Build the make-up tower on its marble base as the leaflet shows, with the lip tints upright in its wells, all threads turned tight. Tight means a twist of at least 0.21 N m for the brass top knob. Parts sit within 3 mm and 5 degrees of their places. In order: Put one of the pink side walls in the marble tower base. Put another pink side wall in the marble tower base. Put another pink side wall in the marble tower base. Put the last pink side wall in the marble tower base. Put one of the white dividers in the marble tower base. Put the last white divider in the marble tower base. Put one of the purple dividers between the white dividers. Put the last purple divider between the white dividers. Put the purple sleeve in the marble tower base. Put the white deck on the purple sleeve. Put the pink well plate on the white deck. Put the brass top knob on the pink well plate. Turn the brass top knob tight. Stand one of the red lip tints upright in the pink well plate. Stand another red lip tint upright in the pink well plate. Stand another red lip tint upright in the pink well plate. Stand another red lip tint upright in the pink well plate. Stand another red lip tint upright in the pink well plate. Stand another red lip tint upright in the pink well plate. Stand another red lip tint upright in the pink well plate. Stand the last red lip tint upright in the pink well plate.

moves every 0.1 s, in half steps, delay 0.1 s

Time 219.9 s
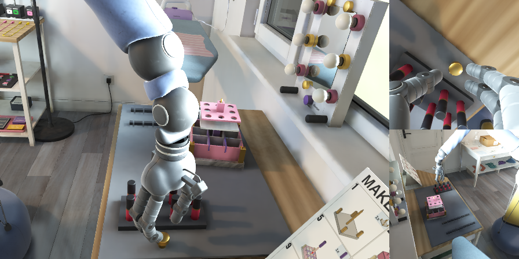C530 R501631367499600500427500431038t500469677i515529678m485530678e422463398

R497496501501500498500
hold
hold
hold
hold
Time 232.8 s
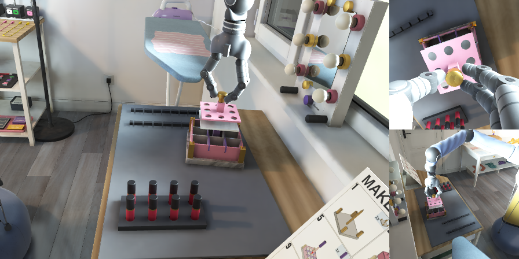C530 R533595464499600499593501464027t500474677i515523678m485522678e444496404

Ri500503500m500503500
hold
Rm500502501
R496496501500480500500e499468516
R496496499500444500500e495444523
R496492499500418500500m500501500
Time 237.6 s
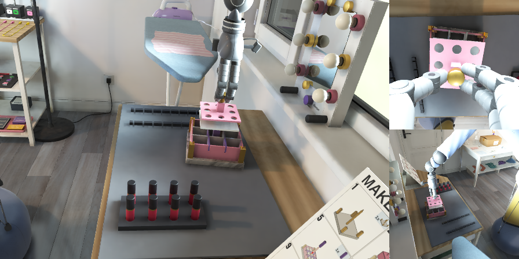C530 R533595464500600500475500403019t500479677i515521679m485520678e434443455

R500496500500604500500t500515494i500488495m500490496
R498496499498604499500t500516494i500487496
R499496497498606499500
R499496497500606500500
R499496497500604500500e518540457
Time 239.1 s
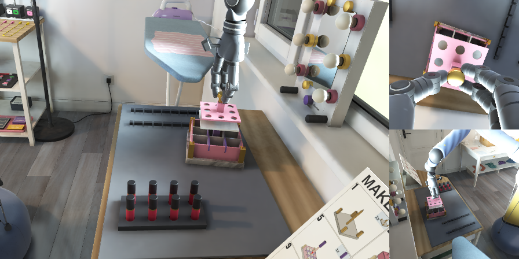C530 R534595463500600500496500600018t500479677i515521679m485519678e439471414

R496496501500604500500
R496496501499602502500
R495496503500602500500
R495496503500600500500
R495496503500600500500e514536496
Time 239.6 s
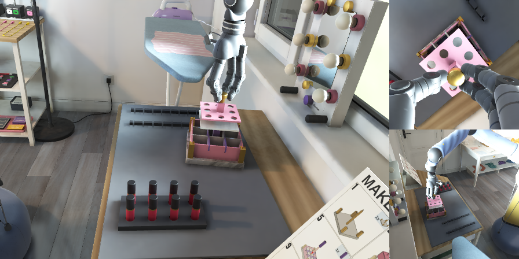C530 R533595463500600500580500561018t500479677i515521679m485519677e441484407

R497496503498600499500
R497496503498600499500
R497496501500600500500
R499496502500600500500
R499496502500584500500
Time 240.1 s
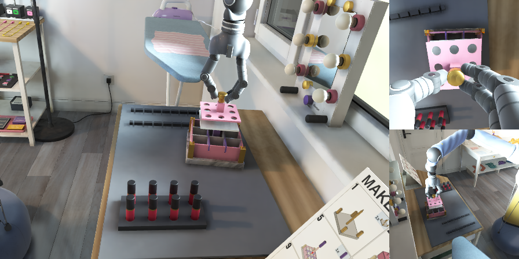C530 R533595464499600499594500465018t500479677i515520679m485519677e443493404

R499496502500546500500
R498496499501514498500
hold
R498496499500500500500
hold
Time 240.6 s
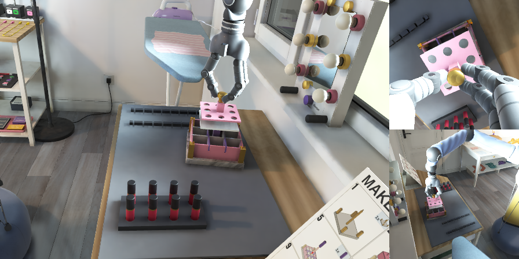C530 R533595464499600500588501452018t500479677i515520679m485519677e443495404

hold
Rt500509496i500492497m500495498
Rt500502500i500499500m500499500
Rt500499500i500501500m500501500
Rt500498500i500503500m500503500
Rt500497500i500504500m500504500
Rt500494500i500506500m500506500
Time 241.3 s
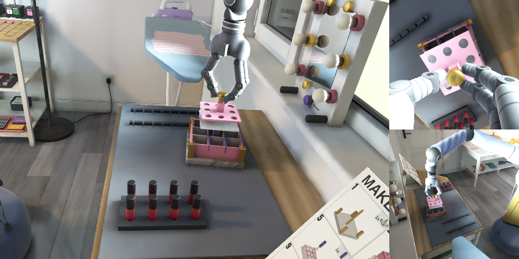C530 R533595464499600500588500453024t500476677i515523679m485522678e443495404

Rt500495499
Rt500497499i500503499
Ri500500499
hold
R497496501500486500500e500478513
R496496499500452500500e497450524
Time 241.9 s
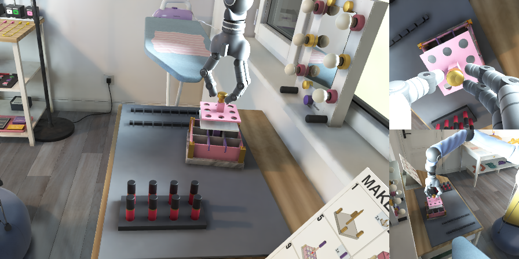C530 R533595464499600500589501454032t500471676i515527678m485526678e443493405

R495494496500424500500
R494494498501410498500
R497496497501402498500e498466520
R497498495500400500500
R499496497500400500500
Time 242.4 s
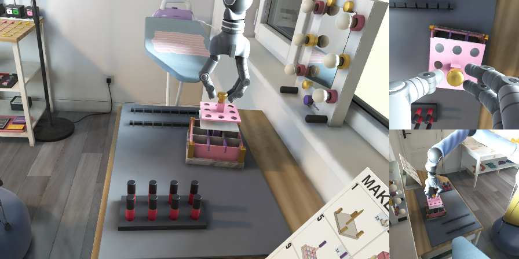C530 R533595463500600499596500528032t500471676i515527678m485526678e441480410

R498496499502400501500
R498494499502398501500
R498494499500400500500
R498496499500408500500
R498496499501412498500
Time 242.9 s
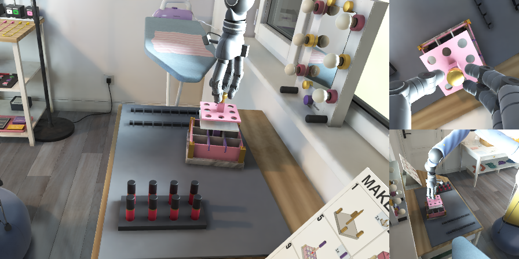C530 R533595463499600499535501594033t500471676i515527678m485526678e439470416

R498496499503406499500
R498496499500398500500
R499496502500396500500t500501500
R499496502500396500500
R498496499502394501500
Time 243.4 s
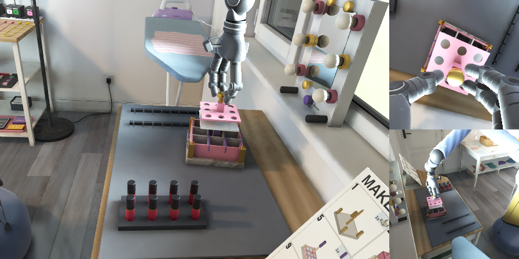C530 R534595463499600499439500579032t500472676i515527678m485526678e438460426

R497494501503394499500
R497494501501396498500
R497494501501396498500
R495496503500394500500
R495496503502394501500e503478562
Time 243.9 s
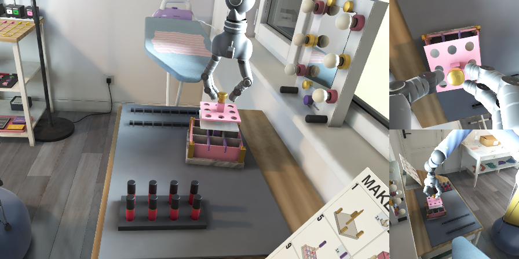C530 R534595464500600499400500503032t500472676i515527678m485526678e436450439

R496496501502394501500
R496496501500396500500
R496496501503396499500
R494496500503396499500
R494496498502396501500
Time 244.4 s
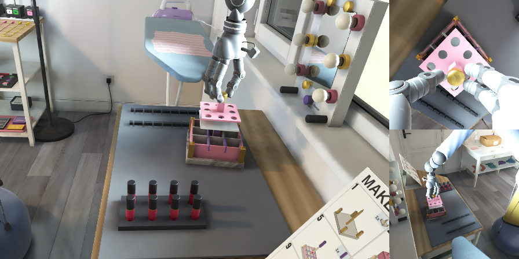C530 R534595464499600500442499418032t500472676i515527678m485526678e434443455

R494496500500394500500
R496496501500394500500
R496494501502408501500
R496496499502446501500
hold
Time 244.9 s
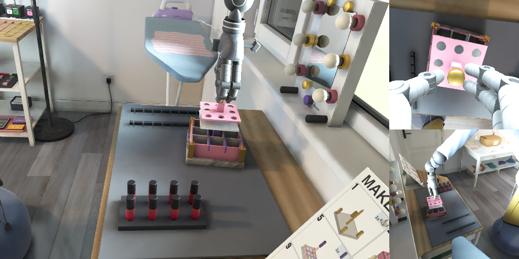C530 R533594465499600499529499404032t500472676i515527678m485526678e434441469

hold
Rt500505500i500495500m500496500
hold
Ri500495500m500496500
Rt500505500i500495500m500496500
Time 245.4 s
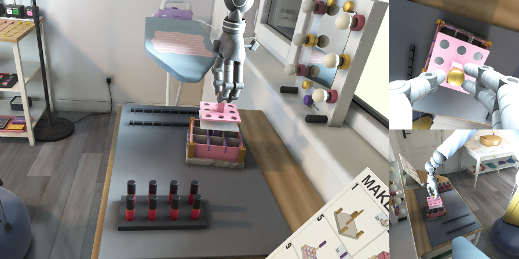C530 R533595464499600500530500405024t500476676i515523678m485523678e434441469

Ri500500499m500496500
Rt500499500m500496500
Rt500503499i500496499m500498500
Rt500508497i500492498m500495498
R498496499501512498500t500511496i500490498m500494498
R498496499501552498500
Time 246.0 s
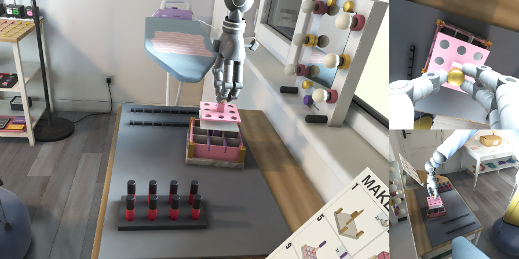C530 R533595464499600500527500404020t500479676i515521678m485520678e434441468

R498496499500588500500t500510496m500494498
R500496500500602500500t500511496i500491497m500493497
R500496500498604499500t500513495i500490497m500492497
R498494499498604499500t500514495i500489497m500492497
R498494499498606499500
